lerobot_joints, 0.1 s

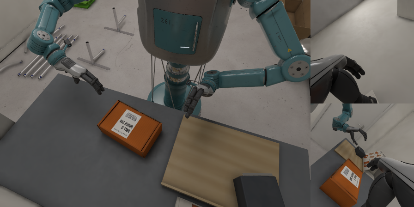R joints 58 66 -54 99 119 -56 -65, 481 -246 946, 13 27 -95, 19 94 29, 96, tips 15 -32 110, 21 125 111, 4 126 111. L joints 50 51 -98 122 101 80 -66, 469 147 960, 94 -18 -28, -27 5 -96, 60, tips 15 -10 125, 21 -84 126, 4 -84 125. Torso joints 288. Base. Camera 784 156 1499, -49 -20 -85, -34 94 -3
{"right_j1.pos": 57.6, "right_j2.pos": 66.1, "right_j3.pos": -53.8, "right_j4.pos": 99.2, "right_j5.pos": 119.2, "right_j6.pos": -56.1, "right_j7.pos": -65.0, "right_grip.pos": 100, "right_thumb_x.pos": 15.2, "right_thumb_y.pos": -32.3, "right_thumb_z.pos": 109.9, "right_index_x.pos": 21.3, "right_index_y.pos": 125.2, "right_index_z.pos": 110.7, "right_middle_x.pos": 4.3, "right_middle_y.pos": 126.3, "right_middle_z.pos": 111.5, "left_j1.pos": 49.7, "left_j2.pos": 50.6, "left_j3.pos": -98.0, "left_j4.pos": 121.6, "left_j5.pos": 101.5, "left_j6.pos": 80.4, "left_j7.pos": -66.0, "left_grip.pos": 62, "left_thumb_x.pos": 15.2, "left_thumb_y.pos": -9.6, "left_thumb_z.pos": 124.5, "left_index_x.pos": 21.0, "left_index_y.pos": -84.0, "left_index_z.pos": 125.6, "left_middle_x.pos": 3.9, "left_middle_y.pos": -84.4, "left_middle_z.pos": 125.0, "t1.pos": 288.1, "forward.pos": 0.0, "left.pos": 0.0, "turn_left.pos": 0.0}

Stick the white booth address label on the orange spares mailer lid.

{"right_j1.pos": 56.2, "right_j2.pos": 69.0, "right_j3.pos": -52.4, "right_j4.pos": 100.3, "right_j5.pos": 121.7, "right_j6.pos": -57.1, "right_j7.pos": -66.8, "right_grip.pos": 100, "right_thumb_x.pos": 15.2, "right_thumb_y.pos": -32.2, "right_thumb_z.pos": 110.3, "right_index_x.pos": 21.2, "right_index_y.pos": 125.7, "right_index_z.pos": 111.3, "right_middle_x.pos": 4.2, "right_middle_y.pos": 126.3, "right_middle_z.pos": 111.4, "left_j1.pos": 49.7, "left_j2.pos": 50.4, "left_j3.pos": -98.0, "left_j4.pos": 121.4, "left_j5.pos": 101.4, "left_j6.pos": 80.4, "left_j7.pos": -65.9, "left_grip.pos": 62, "left_thumb_x.pos": 15.2, "left_thumb_y.pos": -9.4, "left_thumb_z.pos": 124.5, "left_index_x.pos": 21.0, "left_index_y.pos": -84.3, "left_index_z.pos": 125.7, "left_middle_x.pos": 4.0, "left_middle_y.pos": -84.6, "left_middle_z.pos": 125.0, "t1.pos": 288.1, "forward.pos": 0.0, "left.pos": 0.0, "turn_left.pos": 0.0}
